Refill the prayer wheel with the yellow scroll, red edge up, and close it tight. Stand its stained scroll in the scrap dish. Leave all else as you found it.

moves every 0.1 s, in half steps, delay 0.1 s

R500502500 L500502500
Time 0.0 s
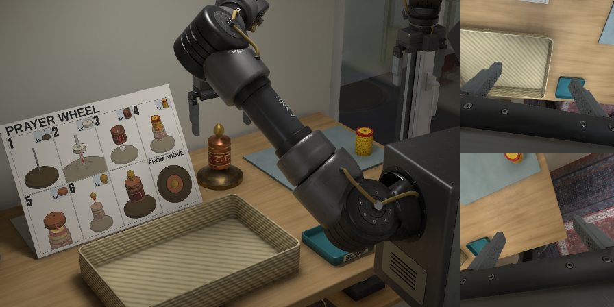C528 R608681681500600500590500544110e657613643 L490682618500600500590500544110e487613556

R500498500 L500498500
R501490498e497484496 L501490498e504482500
R501476498e499468497 L501476498e503468499
R501462498e499454497 L501462498e503454499
R501450498e496448495 L501450498e504448500
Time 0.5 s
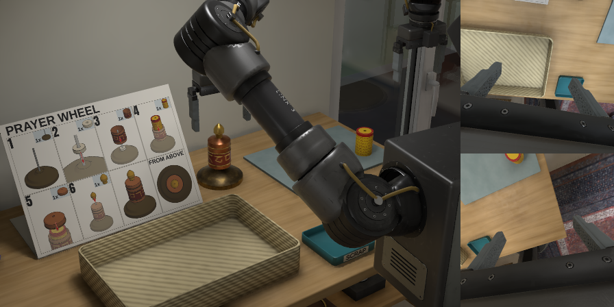C528 R608677681500600500590500544110e657611643 L490678618500600500590500544110e488610556

R500444500e495444493 L500444500e509444500
R500446500e495444493 L500444500e509444500
R501452498e496448495 L500452500e506448501
R501456498e497450496 L501456498e504450500
R500458500e499452497 L500460500e502452501
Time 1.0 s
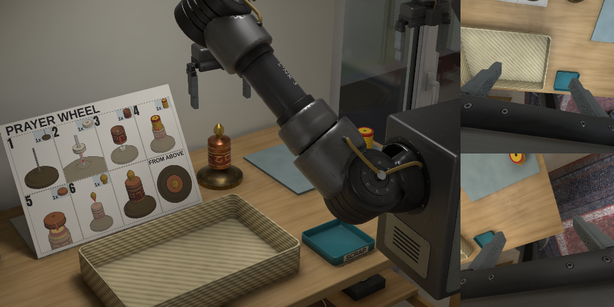C528 R608664681500600500590500544110e656598643 L490665618500600500590500544110e488598556

R500460500e499452497 L500460500e503452499
R500458500e499452497 L500458500e503452499
R500458500e499452497 L501458498e503450499
R501456498e497450496 L501456498e503450499
R501456498e497450496 L500456500e504450500
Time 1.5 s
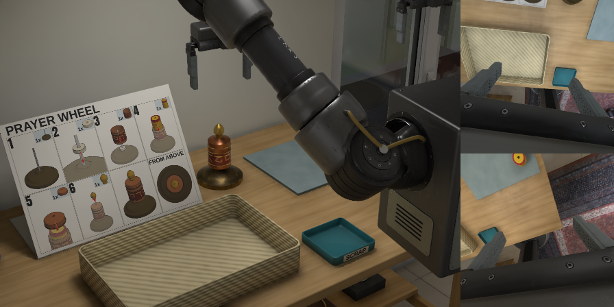C528 R608653681500600500590500544110e656587643 L490654618500600500590500544110e488587556

R501458498e499450497 L500456500e504452500
R500458500e499452497 L500458500e503452499
R500462500e498452499 L501462498e500454500
R500468500e501456503 L500468500e498456499
R501482498e502470501 L500482500e498468499
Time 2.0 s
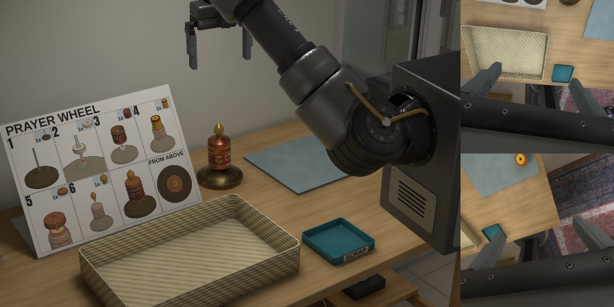C528 R608642681500600500590500544110e657576643 L490643618500600500590500544110e488576556

hold
hold
hold
hold
hold
hold
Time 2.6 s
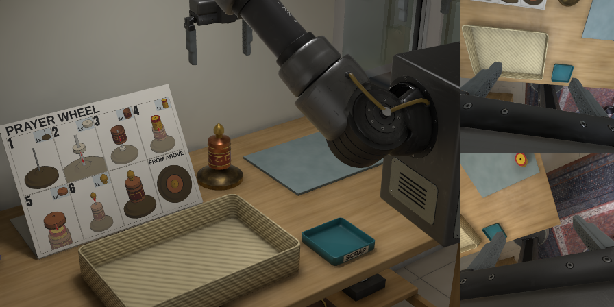C528 R608641681500600500590500544110e657573643 L490642618500600500590500544110e487573556

B500500505
B500500514
B500500525
R496500498 L497502496 B500500536
R495500497 B500500546
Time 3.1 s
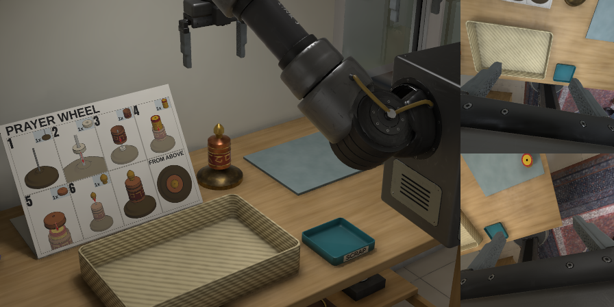C528 R601641681500600500588500548110e653573645 L486642612500600500588500548110e486573552

B500500556
R497502498 L498502496 B500500563
B500500569
B500500575
R500502497 L500502497 B500500579
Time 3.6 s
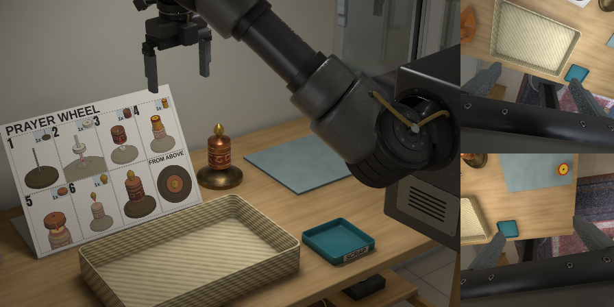C528 R566641674500600500575500566110e627573650 L469642581500600500575500566110e484573524

B500500582
B500500583
B500500581
B500500579
B500500576
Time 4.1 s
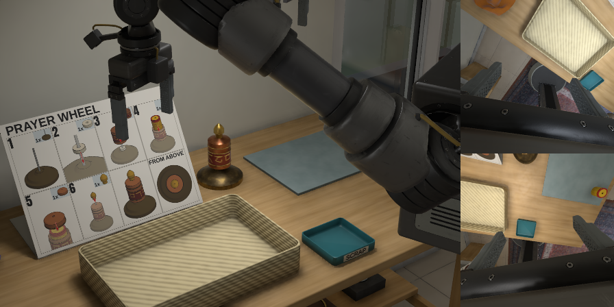C528 R524641653500600500552500585110e590573648 L459642536500600500552500585110e489573486

B500500571
B500500564
B500500557
B500500548
R503502503 B500500537
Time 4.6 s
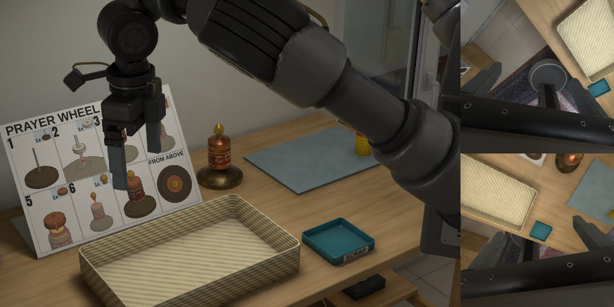C528 R496641628500600500530500595110e559573638 L461642499500600500530500595110e503573456

L502500506 B500500528
B500500516
R503502503 L501502506
hold
hold
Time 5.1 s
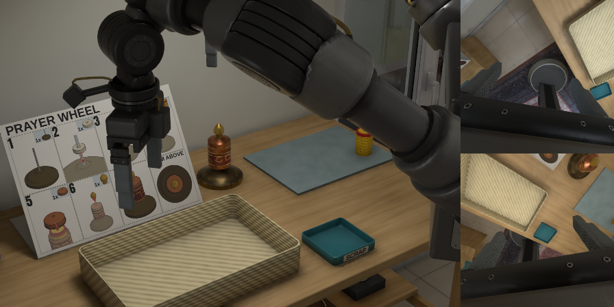C528 R489641620500600500524500597110e550573634 L463642489500600500524500597110e509573447

hold
hold
hold
E489499
E465495
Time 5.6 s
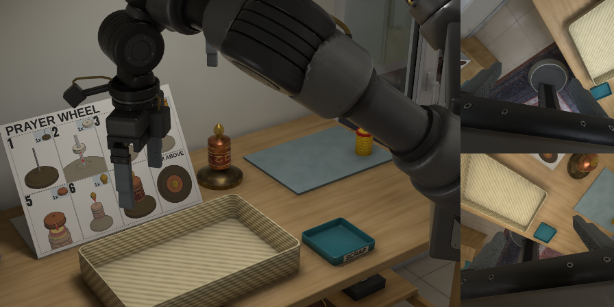C528 R490641620500600500524500597110e550573634 L463642489500600500524500597110e509573448

E431491
E398486
E372483
E358481
E358481
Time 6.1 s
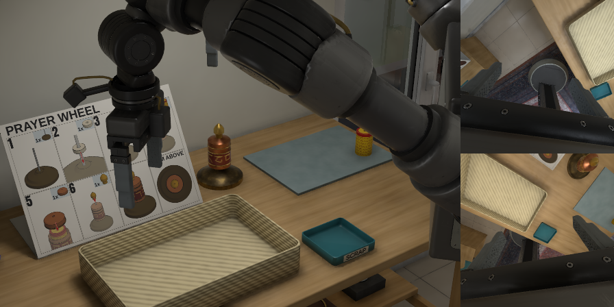C528 R490641620500600500524500597110e550573634 L463642489500600500524500597110e509573448

E372482
E398486
E435491
hold
hold
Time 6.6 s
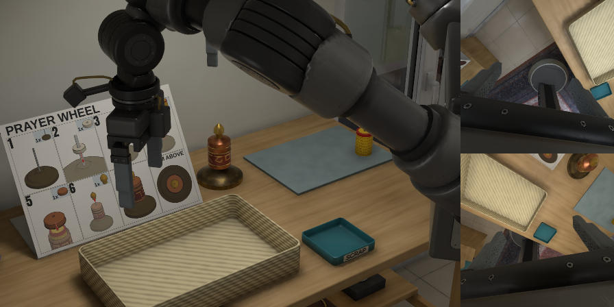C528 R490641620500600500524500597110e550573634 L463642489500600500524500597110e509573448

hold
hold
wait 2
R500520519500500500460e506496506
R501540540500500500460e514496515
R501560566500500500460e515508530
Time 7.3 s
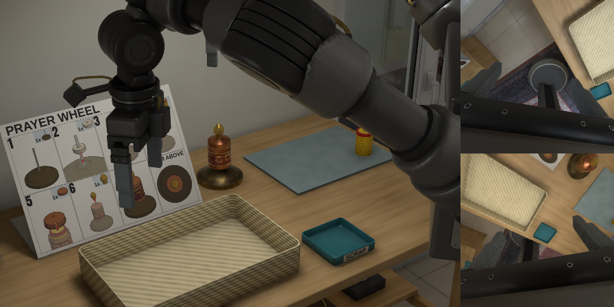C528 R490642621500600500524500597110e551573634 L463642489500600500524500597110e509573448

R503572581500500500460e510524541
R502580589500500500464
R500584589
R500582589
R501582587
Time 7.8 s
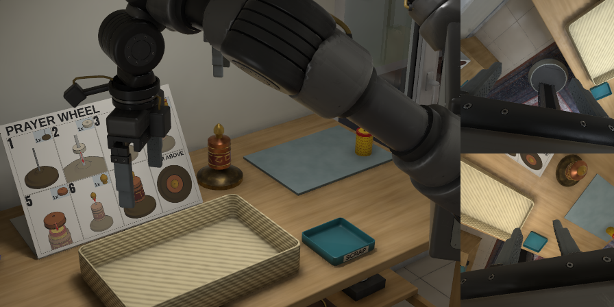C528 R490658640500600500524500597049e552580644 L463642489500600500524500597110e509573448

R502582589
R500582589e497562541
R500582589e496566539
R501582587e493570534
R501584587e491572527
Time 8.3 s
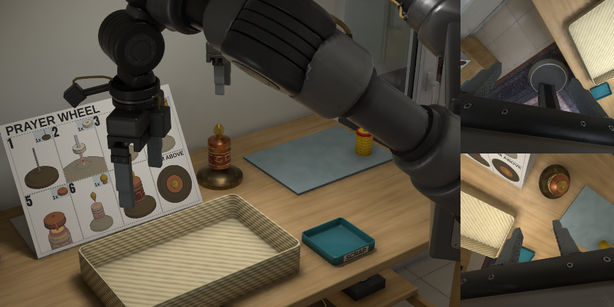C528 R490678661500600500524500597049e551595655 L463642489500600500524500597110e509573448

R501582578e487570519
R500574563e491562514
R501560542e491548508
R499536521
hold
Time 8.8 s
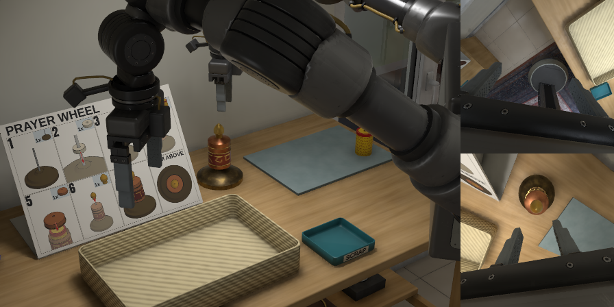C528 R491696678500600500524500597049e548612659 L463642489500600500524500597110e509573448

hold
hold
hold
hold
R500504500
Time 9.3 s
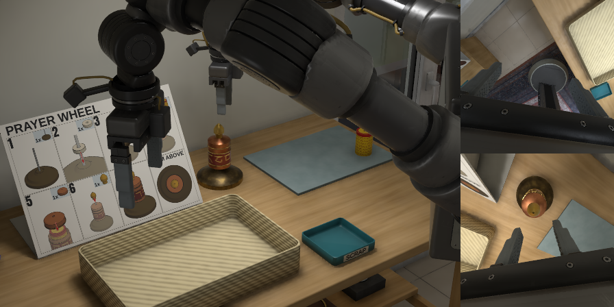C528 R491698679500600500524500597049e548613659 L463642489500600500524500597110e509573448

hold
hold
hold
R488522498500530500493
R477546499500560500500
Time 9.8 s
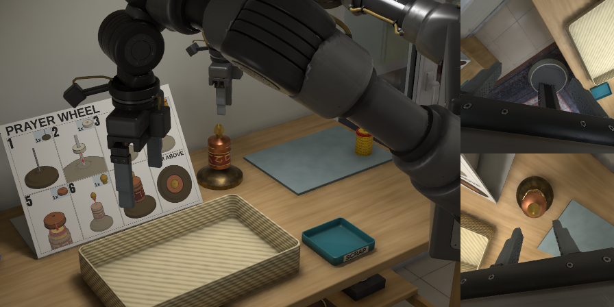C528 R490698679500600500525500597049e548613659 L463642489500600500524500597110e509573448

R475570498500584500500
R484576499500590500500
R494570500500582500500
R500554500500564500500
R500530500501538503500
